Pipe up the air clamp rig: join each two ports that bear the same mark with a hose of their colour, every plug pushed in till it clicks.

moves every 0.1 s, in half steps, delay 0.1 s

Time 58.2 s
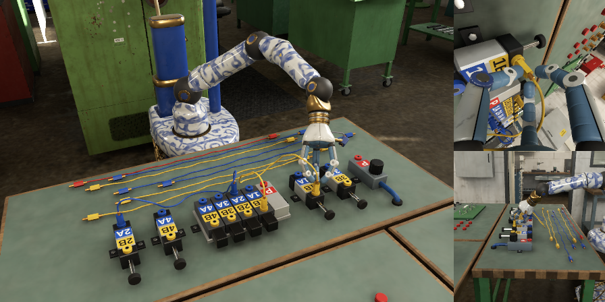C532 R557653458491574434490433426022t500482647i517510647m484510647e524594571

R502482517
R503476521i499499500m500499500
R502470525504502499500m501499500
R500468527510506494500m502499500
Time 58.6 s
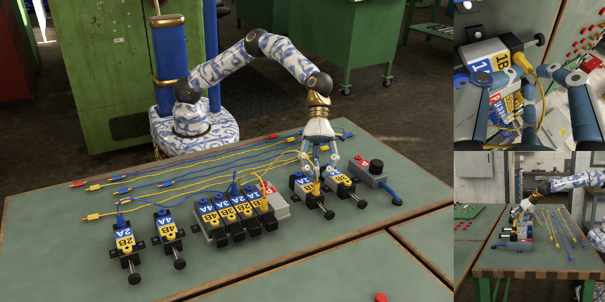C532 R557650461491574434490433426024t500481647i517510646m482511646e524592574

R498476524518512486500
R495486521525518479500m501499500
R490494524530520476500
R489498530535522475500
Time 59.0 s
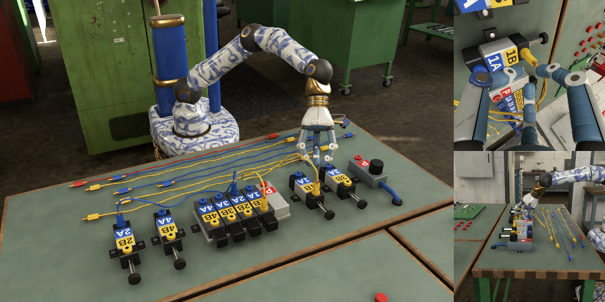C532 R557645467493582443478443420022t500481647i517510647m483510646e520588572

R486500536535522473500
R483504539535522473500
R481508547535522473500
R480512549535522473500
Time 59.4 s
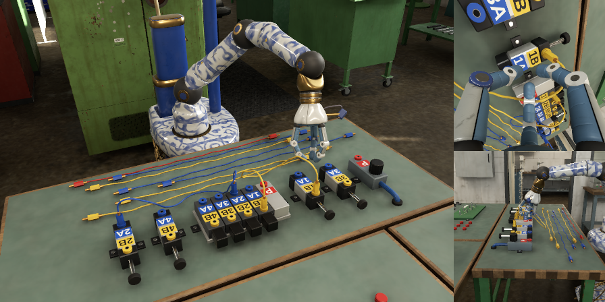C532 R554645475503594465457470415022t500481647i517510647m484509646e513582568

R480514551535522473500
R478516550535522473500e467476499
R478518550535522473500e467478499
R480520551535522473500e466478496
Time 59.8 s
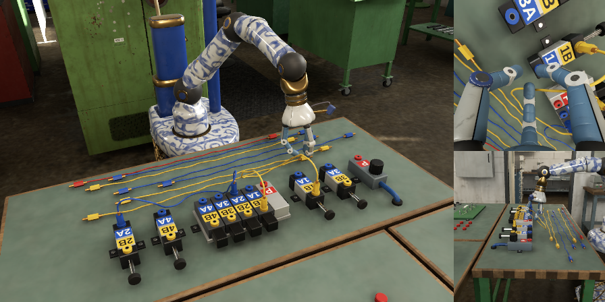C532 R551648485516598485442497419022t500481647i517510647m483509646e506576568

R480522549535522473500e466480494
R482522549535520473500
R481524545535520473500
R484524542535522473500
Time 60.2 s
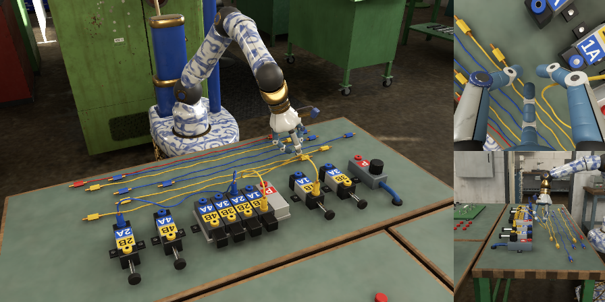C532 R547653498536593508431532435022t500481647i517510647m483509646e499572567

R488524534535522473500
R491522529535520473500
R495520523530518476500
R496518516525516481500
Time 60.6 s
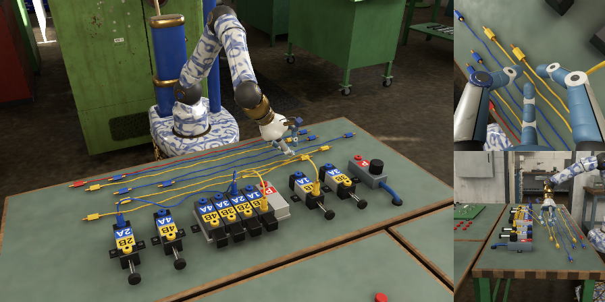C532 R545657506556580522432560458022t500481647i517510647m483509646e494571563

R498514510517512488500
R501512504512506493500
hold
hold
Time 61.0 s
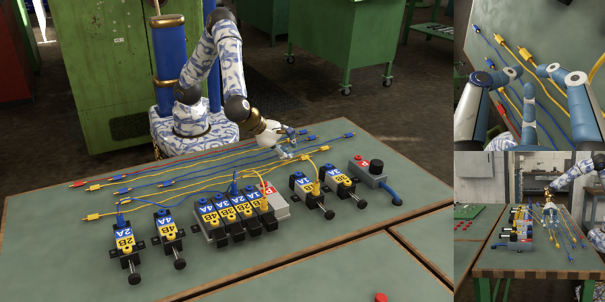C532 R545660508566570527436572473022t500481647i517510647m483509646e493572559

hold
R519510508500504498500
R539520517500506498500
R540530522500506500500
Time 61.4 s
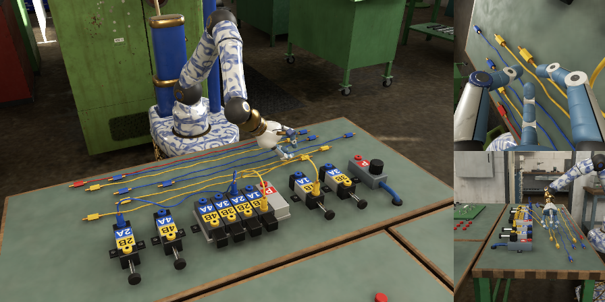C532 R547661509567569527436572474022t500481647i517510647m483509646e494573559

R533536516500506500500e523510505
R522534509e523512499
R515528508e517512498
R507518504
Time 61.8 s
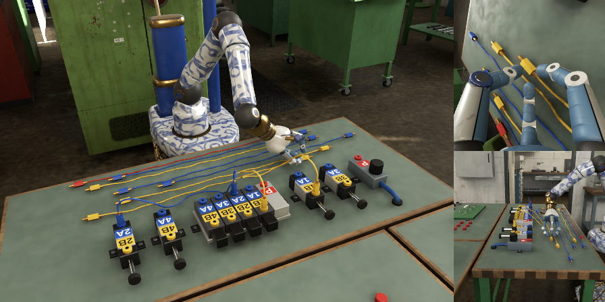C532 R554668512568569525435572477022t500481647i517510647m483509646e498575560

R506512501
R504508501
Rm500502501
Ri500503501m500503501
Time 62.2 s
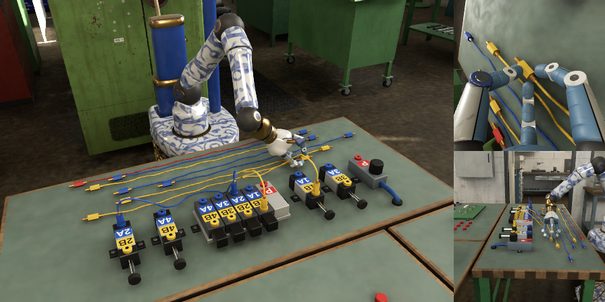C532 R555671513568569525435572477020t500481647i516507646m484507646e499576559

Rm500504502
Rt500502500i499501501m510497500
Ri489496499m515494494
Rt500501500i485494494m517493492
Rm516493490
Rm518494488
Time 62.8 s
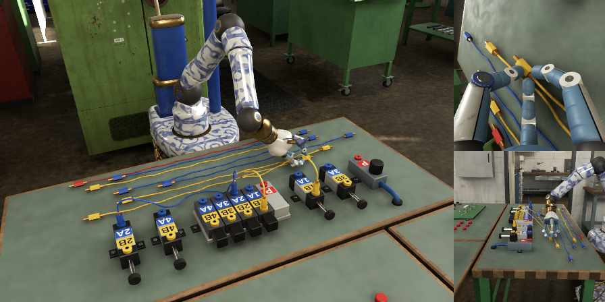C532 R555671513568569525435572477009t500483647i512504646m492502644e500576559

Rm518496488
Rt500501499m517497489
Rt500502499i487497493m513500492
Ri486496493m513500493
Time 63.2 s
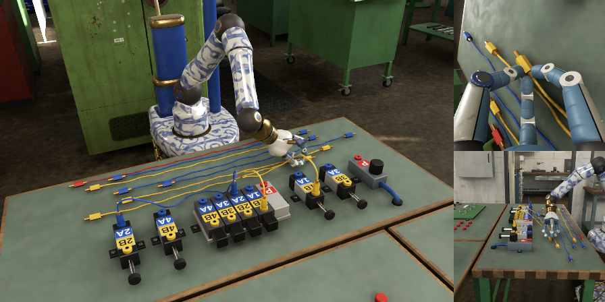C532 R555671513568569525435572477008t500482647i513504646m496499641e500576559

Rt500502499m513501493
hold
hold
R500486500
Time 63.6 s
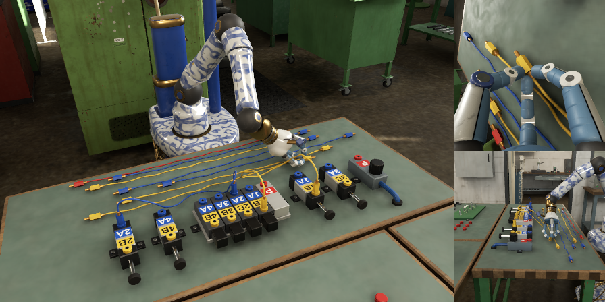C532 R555671513568569525435572477007t500484646i513504646m496499641e500576559

R498474500498500500500
R497464497493496503500
R494458492488490506500
R488452483479482510500
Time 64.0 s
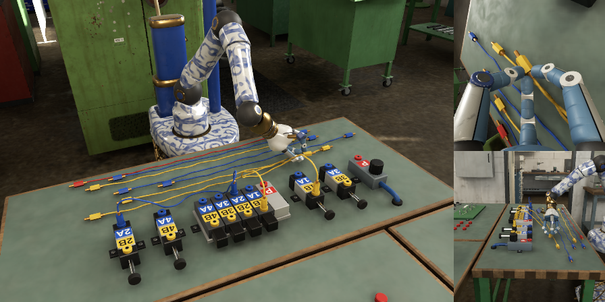C532 R555665512567571524435571473007t500484646i513504646m496499641e498574561

R479448475470476514500
R469446464468474515500
R463448455468472515500
R455452444466472515500
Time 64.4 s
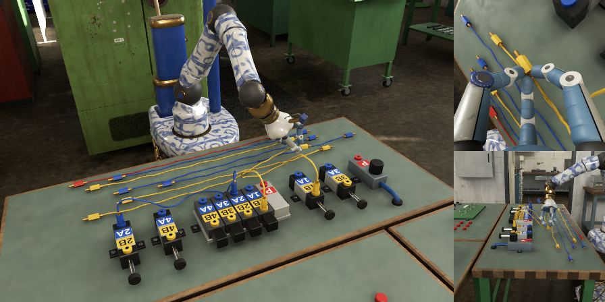C532 R549655506556581519436557448007t500484646i513504646m496499641e494570565

R450454439465472517500
R444458434465472517500
R441464429467472517500e501504488
R438466424466474515500e502506484
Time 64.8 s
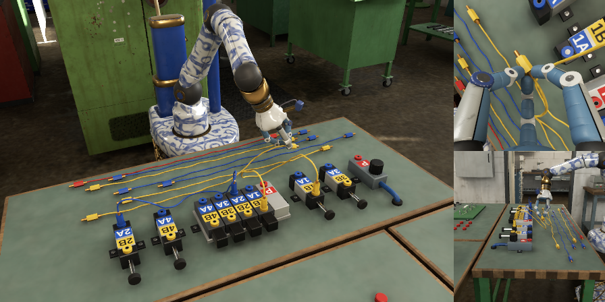C532 R538646492544590507444533424007t500484646i513504646m496499641e491569565

R434470421466474515500
R431474418465472517500
R429478416465472517500
R431480416465472517500
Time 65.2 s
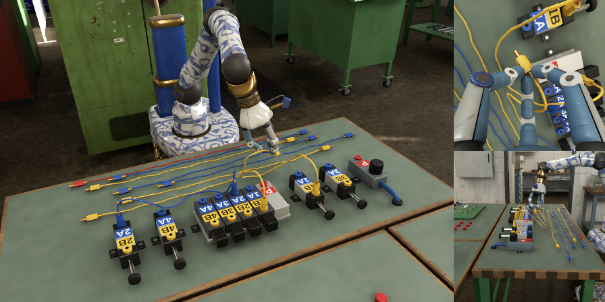C532 R524640474533594492460507409007t500484646i513504646m496499641e491571560

R429484418466472515500
R431490418466474515500
R432494421465474517500
R436496423465472517500
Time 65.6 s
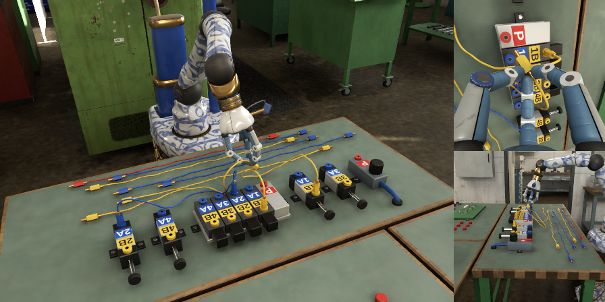C532 R510637458527593477477483404007t500484646i513504646m496499641e488572554

R439500428466472515500
R444506434464474514500e487504485
R449512439463474516500
R455516446463472516500
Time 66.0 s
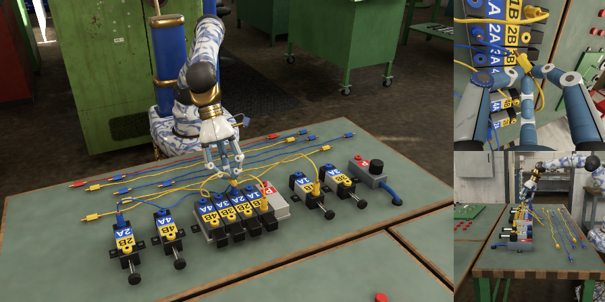C532 R496638441523587457503455411007t500484646i513504646m496499641e484574549

R459520454466472515500
R467522464466474513500
R477526474468476513500
R487522485475482511500
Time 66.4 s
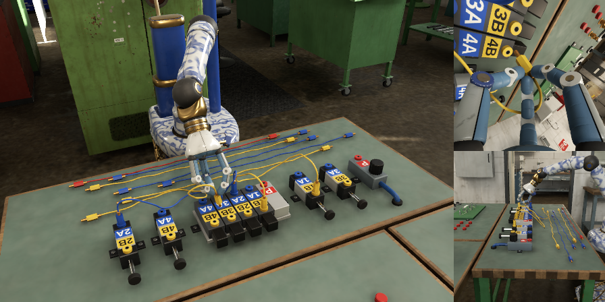C532 R488642431525577441525436427007t500484646i513504646m496499641e479574546

R494518492484488507500
R497516497491492504500
R498516500
R500510500
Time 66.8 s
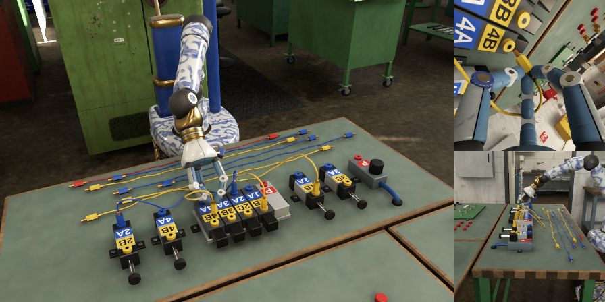C532 R486645429526572435534431437007t500484646i513504646m496499641e474573546

hold
hold
hold
R503502505496500509500
R506506510490500516500
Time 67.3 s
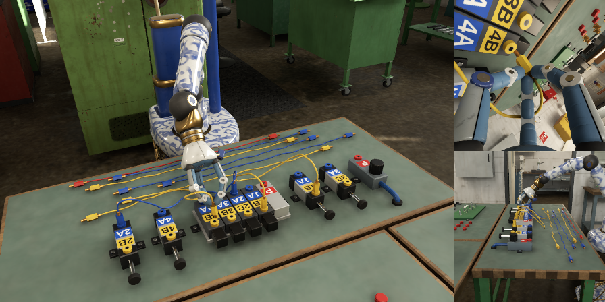C532 R486646429526572435534430437007t500484646i513504646m496499641e474573546

R504510507493500513500
R500510498
R497508493
R499508494
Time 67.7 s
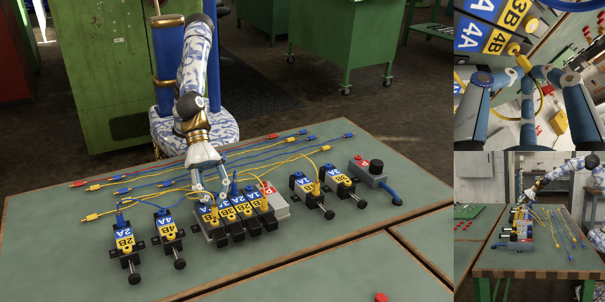C532 R487648429521571432540431440007t500484646i513504646m496499641e476572547

R499508498
R500508500
hold
R500502500
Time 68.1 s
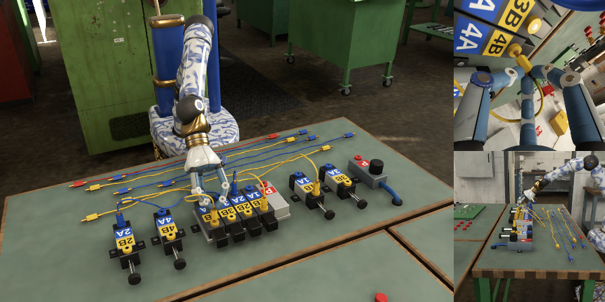C532 R486650429521571432539431440007t500484646i513504646m496499641e476573546

hold
hold
R500510502
R500518502
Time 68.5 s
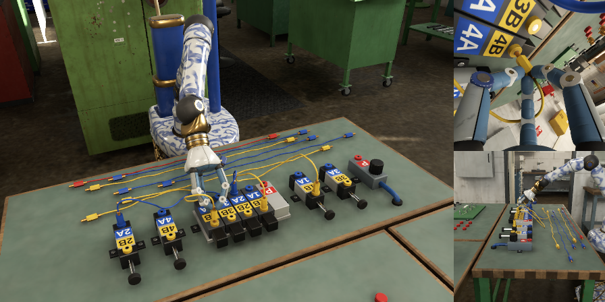C532 R486650429521571432539431440007t500484646i513504646m496499641e476573546

R500524502
R501530502t500498501
R499528504i487493493m514498492
R501534506i488491493m514495491
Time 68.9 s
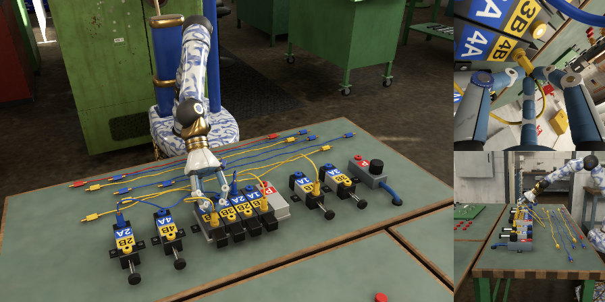C532 R486652429521570432539430440008t500484646i512508646m495503642e474573545

R501540504i487490492m512496493
R503542505
R502534500
R502530499
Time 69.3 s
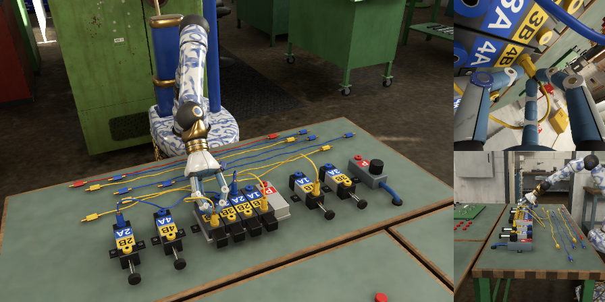C532 R486655431521569431539429441015t500483646i511513646m493509643e472573545

R503520495
R504510491
R505500487
R505494487
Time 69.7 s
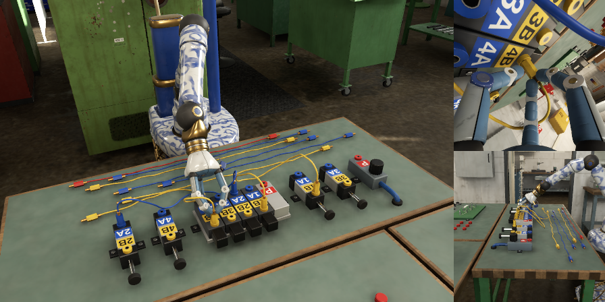C532 R486655430521570431539430441013t500482646i511512646m493507643e473573545

R502492490i487492493m513498494
R501492496i488495494m512501495
R500494498i488496494m510502496
Ri488495494m508501497
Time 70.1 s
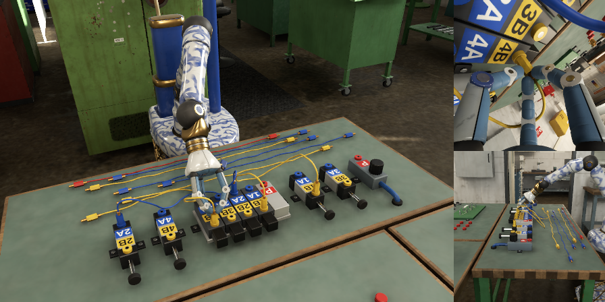C532 R486653429521571433539431439008t500482646i513505645m495500642e475574545

Rm507501497
Rt500501500i489495494m507501497
Rt500499500i504506501m487511505
Ri505508502m484514506
Rt500499500i505509502m484515506
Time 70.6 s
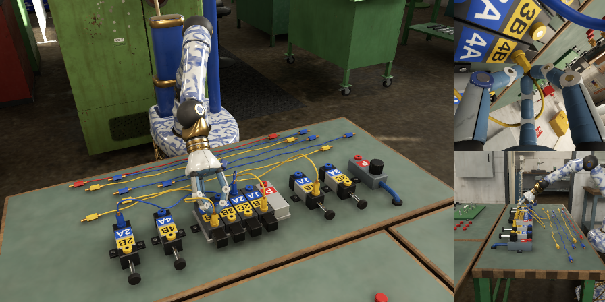C532 R486653429521571433539431439010t500482647i513503645m494499642e475573545

R499496504i503504501m494505502
R498492510i501500500m501500500
R494484517i499499500m503498499
R491478522i499499500
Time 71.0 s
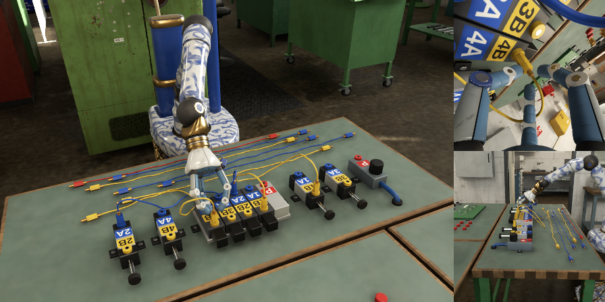C532 R486652429521571432539431440026t500481647i518511647m480512647e475573546

R490468526501498502500i499499500
R489464528504494509500m501499500
R486466524508488518500
R481472518512480527500e521498509
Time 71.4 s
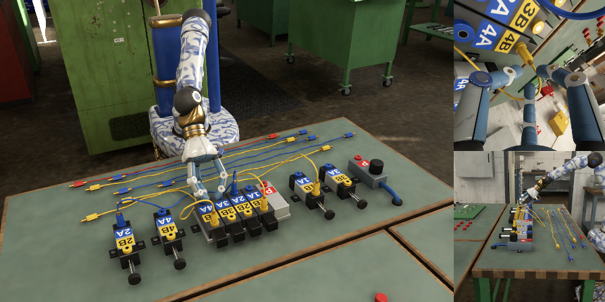C532 R484645435520572433543432440023t500481647i517510647m483510647e474569552

R474476516515476534500
R465478517516474537500
R457480519516474537500
R450484521516474539500
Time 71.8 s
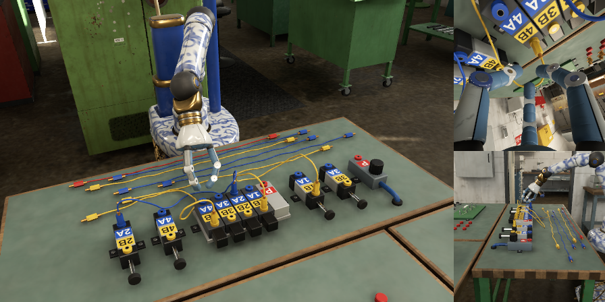C532 R479640439513582444566450443022t500481647i517510647m484510647e477569553

R448488523516474539500
R443492524516474539500
R437498522516474537500
R435500522516474537500
